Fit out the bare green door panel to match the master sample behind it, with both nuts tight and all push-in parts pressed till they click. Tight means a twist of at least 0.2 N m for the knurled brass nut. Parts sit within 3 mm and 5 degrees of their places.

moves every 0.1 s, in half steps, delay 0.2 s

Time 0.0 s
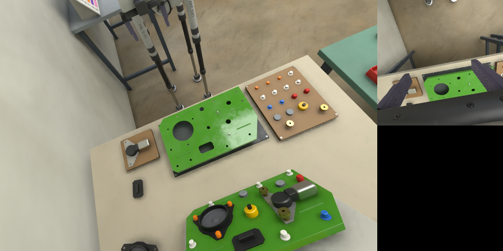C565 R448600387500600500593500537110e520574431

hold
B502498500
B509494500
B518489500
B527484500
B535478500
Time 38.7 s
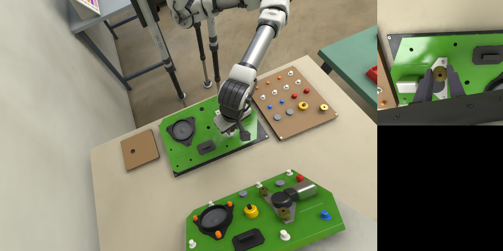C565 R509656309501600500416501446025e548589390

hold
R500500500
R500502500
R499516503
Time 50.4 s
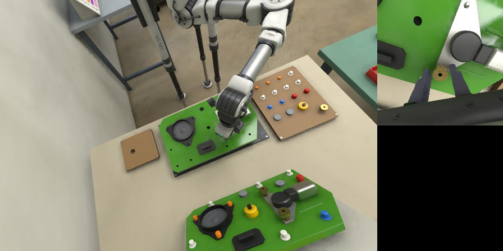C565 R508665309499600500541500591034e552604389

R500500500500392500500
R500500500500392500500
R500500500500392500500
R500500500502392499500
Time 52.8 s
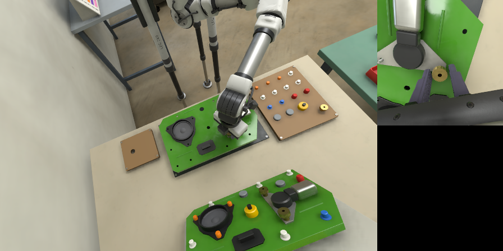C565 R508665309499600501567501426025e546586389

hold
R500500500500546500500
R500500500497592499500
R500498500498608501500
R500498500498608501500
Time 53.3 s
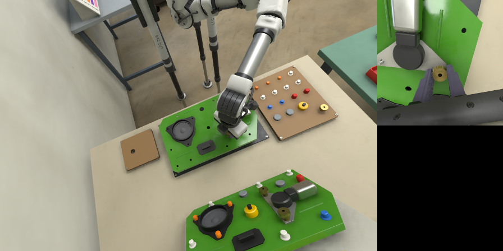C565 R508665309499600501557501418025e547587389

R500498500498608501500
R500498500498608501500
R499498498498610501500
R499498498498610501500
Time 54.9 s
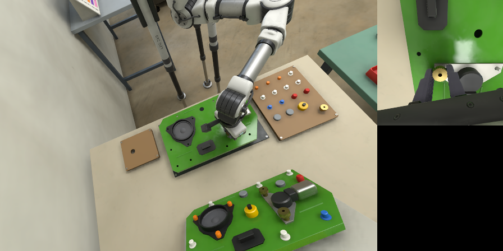C565 R508665309500600501463499593024e552604388

R499498498498608501500
R499498498498608501500
R499498498498610501500
R499498498498610501500
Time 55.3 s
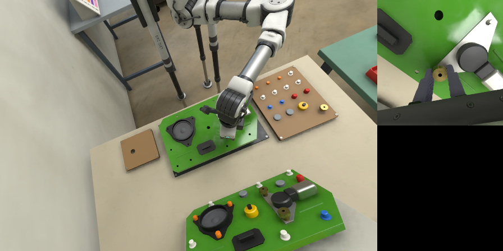C565 R508665309500600501542499591024e552607388

R499498498498608501500
R499498498499608503500
R499498498499610503500
R499498498498602501510
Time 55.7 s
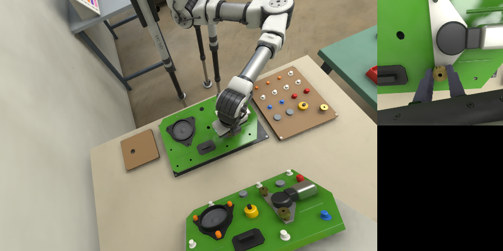C565 R508665309500600501591499540024e552608388

R499498498498564501500
hold
hold
hold
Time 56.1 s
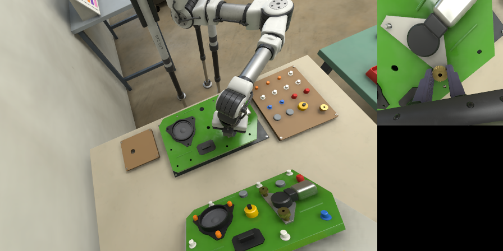C565 R508665309500600501596500472027e552610388

hold
R501500502500492500500
R500500500500456500500
R500500500500414500500e500500500
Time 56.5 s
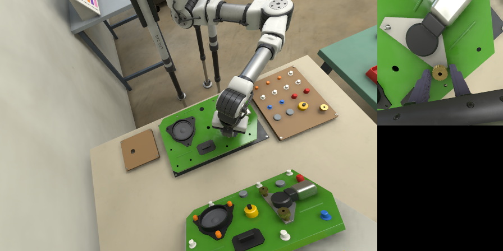C565 R508665309500600500596500473034e552610388

R500500500500394500500
R500500500503392501500
R500500500503392501500
R500500500500392500500
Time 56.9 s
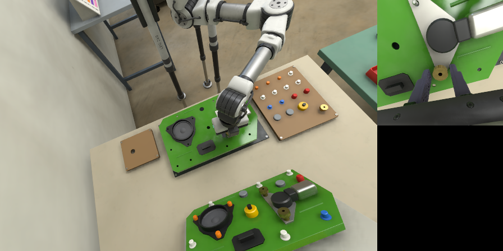C565 R508665309500600500594500535034e552609388

R500500500500392500500
R500500500502390499500
R500500500502390499500
R500500500500392500500e501498502
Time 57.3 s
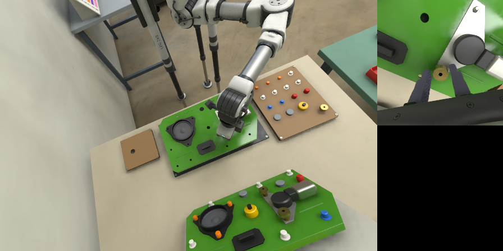C565 R508665309500600500539500592034e552607388

R500500500500392500500
R500500500500392500500
R500500500500392500500
R501500502500392500500
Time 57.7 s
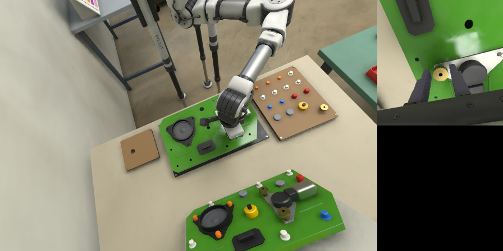C565 R508665309500600500459500591034e552605388

R500500500502390499500
R500500500503390501500
R500500500500392500500
R500500500500392500500
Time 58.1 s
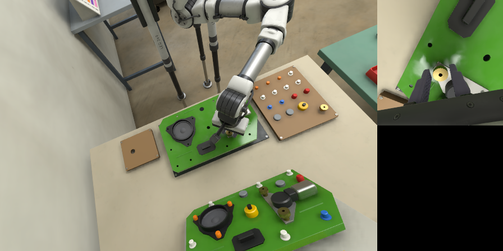C565 R508665309500600501403499523034e551601388

R498500501500392500500
R500500500502392499500
R500500500502392499500
R500500500500390500500
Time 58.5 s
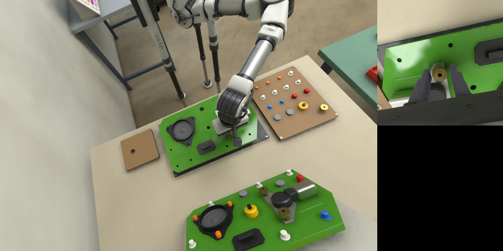C565 R508665309500600500411500454034e551598389

R500500500500390500500
R500500500502392499500
R500500500502392499500e494486499
R500500500502392499500
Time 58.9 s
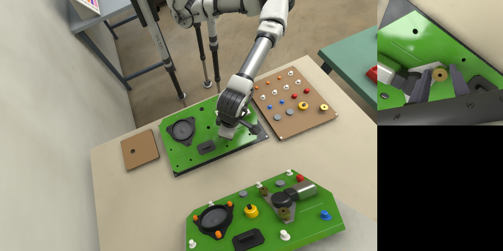C565 R508665309500600500483500401034e549592389

R500500500500392500500
R500500500500398500466
R501500502500432500500
R500500500500470500500
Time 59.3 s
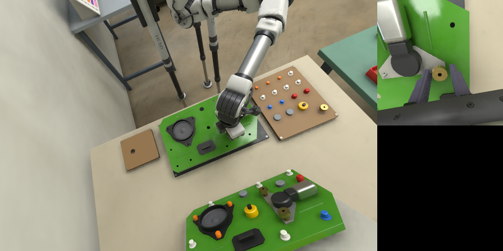C565 R508665309500600500559500419034e547588389

R500500500500490500500
hold
hold
hold
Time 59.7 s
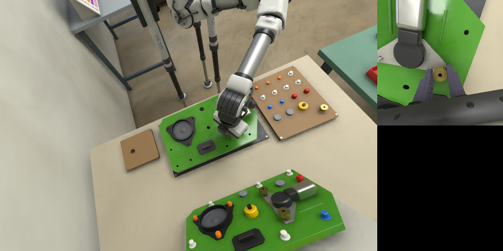C565 R508665309500600500570500428025e547587389

hold
R500500500500546500500
R500500500500592500500
R500500500500608500500
R500500500498610501500
R500500500498610501500
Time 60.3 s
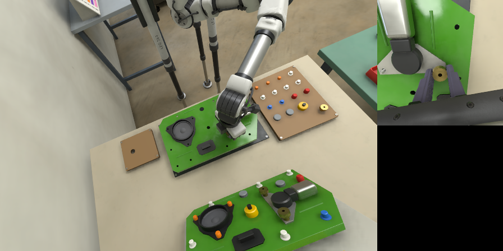C565 R508665309500600500533500406024e548590389

R500500500498610501500
R499500498498610501500
R499500498498610501500
R499498498498610501500
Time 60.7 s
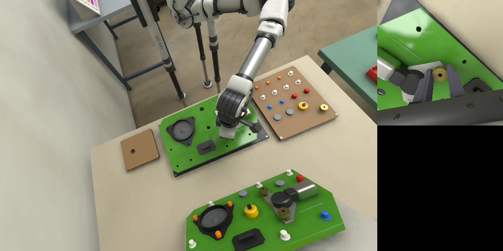C565 R508665309500600501453501412024e550595389

R499498498498610501500
R499498498499610503500
R499498498499610503500
R499498498498610504500
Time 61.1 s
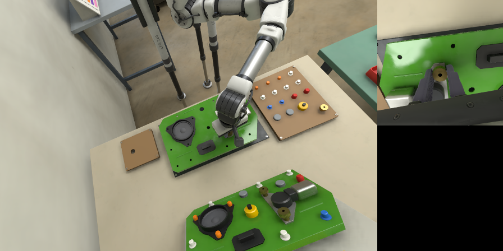C565 R508665309501600501403501475024e550599388

R499498498498610504500
R499498498498608501500
R499498498498608501500
R499498498498610501500
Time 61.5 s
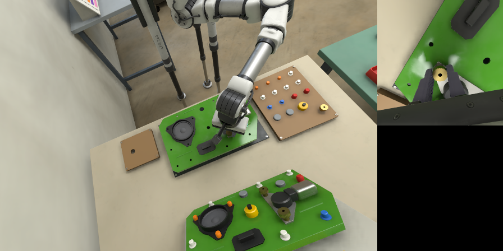C565 R508665309500600501411500545024e551602388

R499498498498610501500
R499498498498610501500
R499498498498610501500
R499498498498610501500
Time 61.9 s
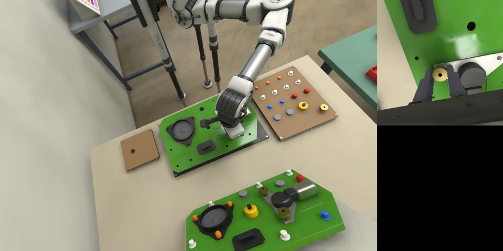C565 R508665309500600501472499596024e552605388

R499498498498610501500
R499498498498610501500
R499498498498610501500
R499498498498610501500
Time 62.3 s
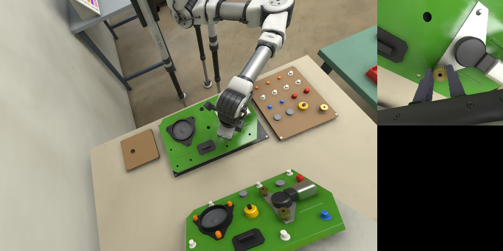C565 R508665309500600501552499586024e552607388

R499498498499610503500
R499498498499610503500
R499498498498602501510
R499498498498564501500
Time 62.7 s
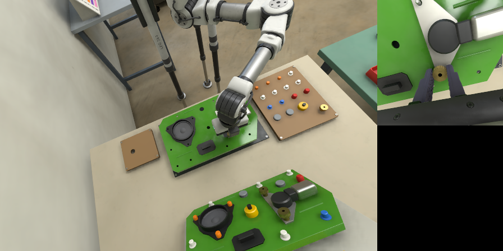C565 R508666309500600501598500520024e552609388

R499498498498524501500
hold
hold
hold
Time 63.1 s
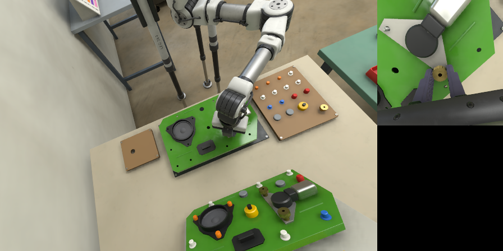C565 R508665309500600500596500471034e552610388

R501500502500492500500
R500500500500454500500
R500500500501414502500e500502500
R500500500501394502500
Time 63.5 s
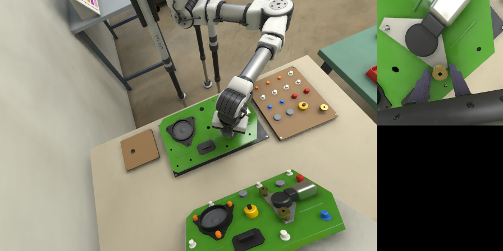C565 R508665309500600500596500473034e552610388

R500500500502392499500
R500500500502392499500
R500500500500390500500
R500500500500390500500
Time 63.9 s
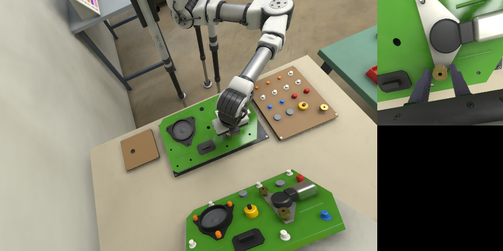C565 R508665309500600501585500552034e552608388

R500500500500392500500
R500500500502392499500
R500500500501392502500e500498500
R500500500501392502500
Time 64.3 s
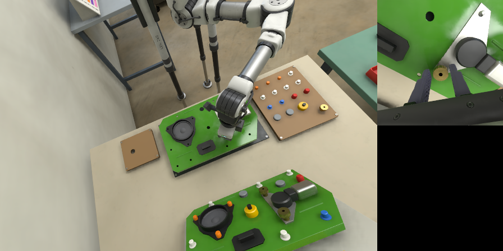C565 R508665309500600500530500595034e552606388

R500502500500390500500
R500500500502390499500
R500500500502392499500
R500500500500392500500
